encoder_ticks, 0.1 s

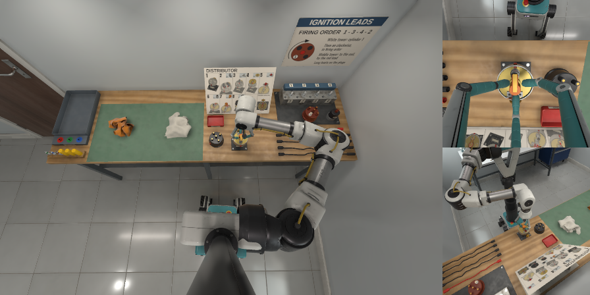R joints 78 37 -89 117 79 -90 16, 499 -82 933, -2 -1 -100, 43 90 -2, 27, tips 0 -21 199, 17 9 199, -17 9 200. Torso joints 423. Base. Camera 40 -3 1922, 36 3 -93, 6 -100 0
2931,2467,1040,3377,2942,1024,2226,27,0,-21,199,17,9,199,-17,9,200,423,0,0,2048

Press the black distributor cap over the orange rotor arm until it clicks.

2933,2468,1041,3378,2944,1022,2227,31,0,-22,200,19,11,199,-19,10,200,423,0,0,2048
